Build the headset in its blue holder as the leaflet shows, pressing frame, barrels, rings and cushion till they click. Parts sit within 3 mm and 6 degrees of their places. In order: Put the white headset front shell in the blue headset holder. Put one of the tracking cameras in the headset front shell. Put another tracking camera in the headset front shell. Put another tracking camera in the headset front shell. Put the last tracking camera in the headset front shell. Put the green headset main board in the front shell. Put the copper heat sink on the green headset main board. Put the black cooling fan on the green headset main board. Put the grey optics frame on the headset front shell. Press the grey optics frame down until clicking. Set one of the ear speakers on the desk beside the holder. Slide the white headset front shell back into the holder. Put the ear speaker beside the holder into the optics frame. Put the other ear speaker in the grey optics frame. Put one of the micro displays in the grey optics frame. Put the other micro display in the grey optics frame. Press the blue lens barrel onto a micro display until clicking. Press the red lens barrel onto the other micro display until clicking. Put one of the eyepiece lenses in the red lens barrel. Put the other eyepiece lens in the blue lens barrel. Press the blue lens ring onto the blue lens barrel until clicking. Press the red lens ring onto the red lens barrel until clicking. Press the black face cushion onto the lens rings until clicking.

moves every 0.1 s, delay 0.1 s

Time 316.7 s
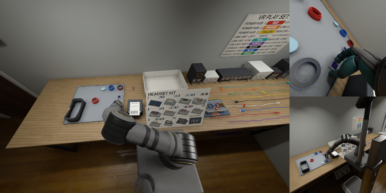C554 R445682352500600500476500597037t513515605i518564606m503564605e478578278 E495555

hold
hold
hold
Rt500505499i499496499m500497500
Rt500507499i499494499m500495500
Rt500506500i500494500
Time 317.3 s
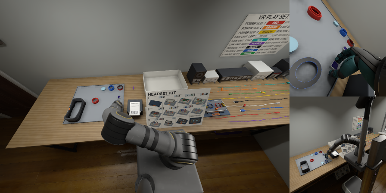C554 R445682352500600500477500597033t513517604i518562605m503562605e477579278 E495555

Rt500504500i500496500m500495500
Rt500503500i500496500m500495500
Rt500504500i500495500m500495500
Rt500499500m500495500
Rt500503499i500499499m500499499
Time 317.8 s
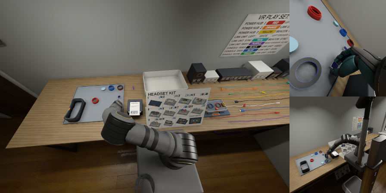C554 R445682352500600500477500597022t513522605i518556606m503556606e477579277 E495555

Rt501509498i500496499m500499499
Rt501516496i500494498m500498499
Rt501515496i500492498m500496499
Rt501514496i499490497m500494498
hold
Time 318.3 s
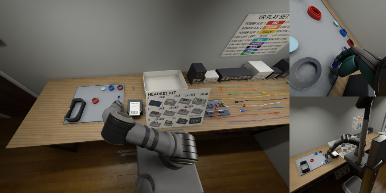C554 R445682352500600500477500597020t513524604i518555605m503556605e477579278 E495555

hold
R500493501
R500483501
R500460501
R501439500
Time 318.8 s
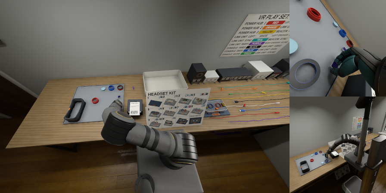C554 R445680352500600500477500597019t513523604i517555605m503555605e478578277 E495555

R502423501
R504417502
R510420514
R519430528
R530450546
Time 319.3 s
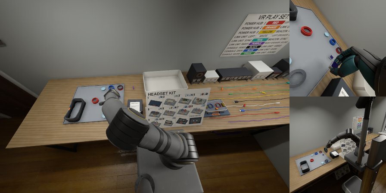C554 R446651354500600500477500597019t513523604i517555605m503555605e488563272 E495555

R539470560500501500500
R545486569
R548494574500502500500
R549497575
R550499575500502500500
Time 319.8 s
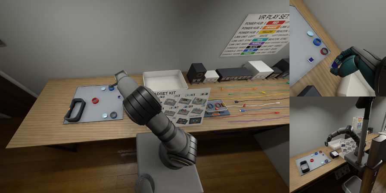C554 R461641377500600499478501598019t513523604i517555605m503555605e497558286 E495555

R552499573e519519552
R556499570
R563499562501502501500
R570500553
R576500544
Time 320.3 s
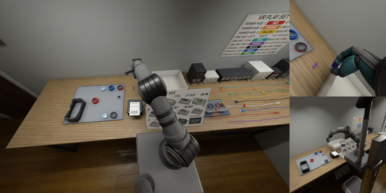C554 R482641404501600499480501598019t513523604i517555605m503555605e505566306 E495555

R580500537501501500500
R582499534501502500500
R584499532
R584499531
R585499530t500514496
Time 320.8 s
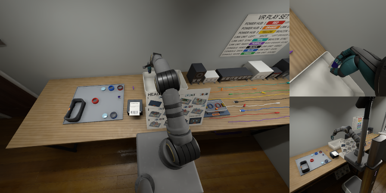C554 R513641418500600500482500598019t513523604i517555605m503555605e520570317 E495555

R585499527501502500500
R586499522
R586500510
R587500498500502500500
R586500486
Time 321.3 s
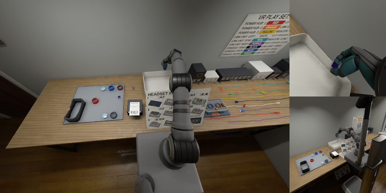C554 R546641426500600500484500599019t512523604i517555605m503555605e537580325 E495555

R586499479
R585499474500501500500
R584499472
R584500471500502500500
R583500471
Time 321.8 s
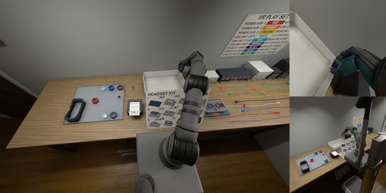C554 R578641418500600500485500599019t512523604i517555605m503555605e553580322 E495555

R582500468500502500500
R580500464
R575501456e532506483
R569502447500502500500e528495478
R562502439e524484473
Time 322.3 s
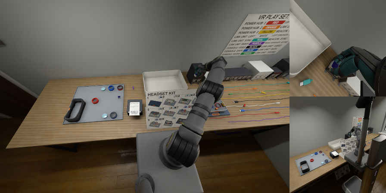C554 R609642404500600500487500599019t512523604i517555605m503555605e568584317 E495555

R556503433
R553504430500501500500
R551504429500501500500
R551504429499502500500
R550505429
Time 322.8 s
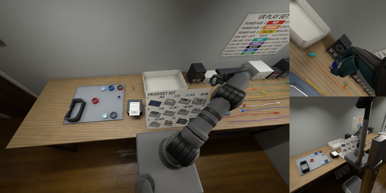C554 R631643378500600501489499599019t512523604i517555605m503555605e577578305 E495555

R548515433
R544528439500501500500
R532549455
R520564472
R509565487
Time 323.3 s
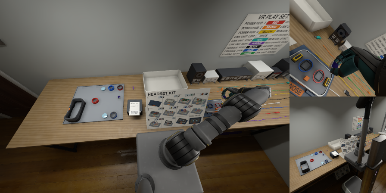C554 R648653355500600501491499600019t512523604i517555605m503555605e586580295 E495555

R503554495
R501537498
R500523499
R500512500
hold
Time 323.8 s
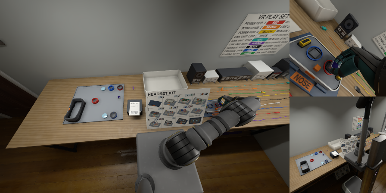C554 R649670352500600500491500600019t512523604i517555605m503555605e591591295 E495555

hold
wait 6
R499500500
R497501499
hold
R498501500
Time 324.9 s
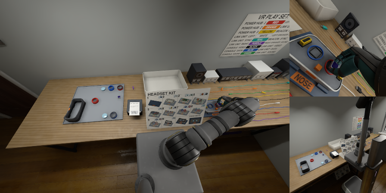C554 R649671352500600500491500600019t512523604i517555605m503555605e591591295 E495555

R499502501500499500500
hold
R500502502
R500502502
hold
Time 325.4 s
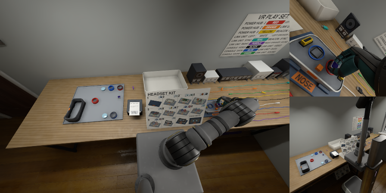C554 R649672352500600500490500599019t512523604i517555605m503555605e591592295 E495555

R500502501
hold
R499504500
hold
hold
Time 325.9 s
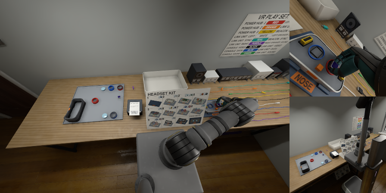C554 R649673353500600500490500599019t512523604i517555605m503555605e591593295 E495555

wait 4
Rt501507498i500495499m500497499
R500500500t501500500i500499500m500499500
Rt500499500i500501500m500501500
R500499500t500499500i500502500m500502500
R500498500t500498500i500502500m500503500
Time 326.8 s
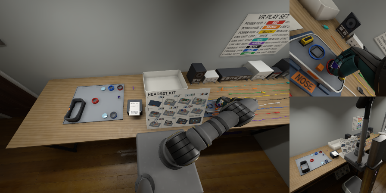C554 R649673353500600501490499599022t512522604i517556605m503556605e592593295 E495555

R500496500t500497500i500503500m500503500
R499494500t500496500i500503500m500503500
R499488501
R499467501
R500444501
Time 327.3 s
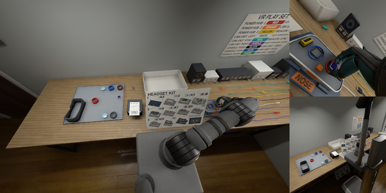C554 R649671353500600500490499599029t512518604i517560605m503560605e591592295 E495555

R499426500
R498418501
R489420509
R478428519
R462448533e471468512
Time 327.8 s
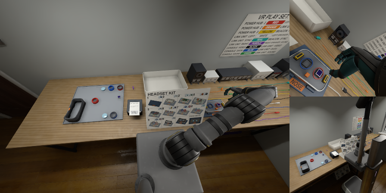C554 R647643354500600501490499599030t512518604i517560605m503560605e586578293 E495555

R450468545e468472516
R441484553500499500500
R437493556
R436497557500498500500
R435499557
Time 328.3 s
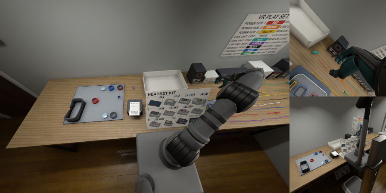C554 R628633372500600500489500599030t512518604i517560605m503560605e575568299 E495555

R433500555
R430499552500499500500
R426499545500498500500
R422499539
R420500534
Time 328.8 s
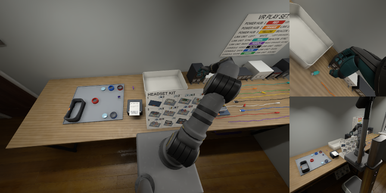C554 R602632392500600500487500599030t512518604i517560605m503560605e564565306 E495555

R418500531
R418499529500499500500
R418499528500498500500
R417499525
R417500522
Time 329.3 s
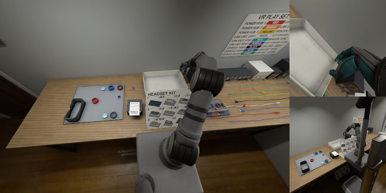C554 R570632404500600500486500599030t512518604i517560605m503560605e551561309 E495555

R415500516501499500500
R414500510
R414500503500498501500
R414499498
R414499495500498500500
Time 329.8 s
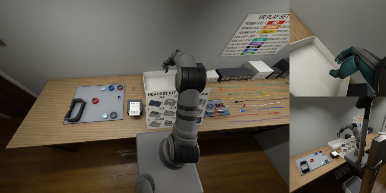C554 R537633410500600500484500599030t512518604i517560605m503560605e537560311 E495555

R414499494
R414500493
R415500491500499500500e456505492
R415501486e456505489
R417501480500498501500e458504486
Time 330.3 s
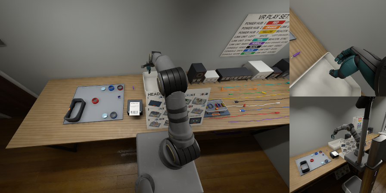C554 R504633407500600500483500598030t512518604i517560605m503560605e521560309 E495555

R419502472e461503481
R421503467
R423503463500499500500
R423503461500498500500
R424504460
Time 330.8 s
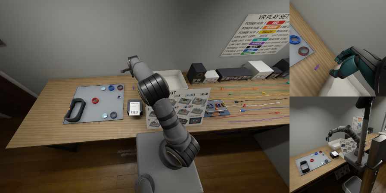C554 R472634396500600500481500598030t512518604i517560605m503560605e506561302 E495555

R425507461
R431519464
R440535468500499500500
R458554477
R475569487
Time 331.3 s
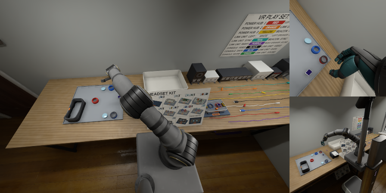C554 R445641383501600500479500598030t512518604i517560605m503560605e492567294 E495555

R490579494
R497582498
R500571499
R501556499
R502538500
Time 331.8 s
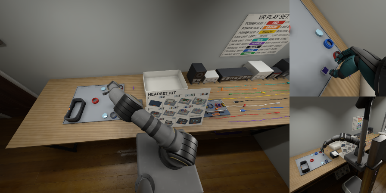C554 R441670380501600500479500598030t512518604i517560605m503561605e483581296 E495555

R502523500
hold
R501505500
hold
hold
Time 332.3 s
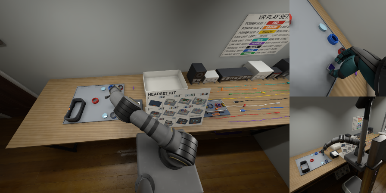C554 R441678380500600500479500598030t512518604i517560605m503561605e482588298 E495555

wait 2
R502503500t500497500i501503500m500503500
R503508499500501501500
R503512499i500503500
R502513500
R501509500
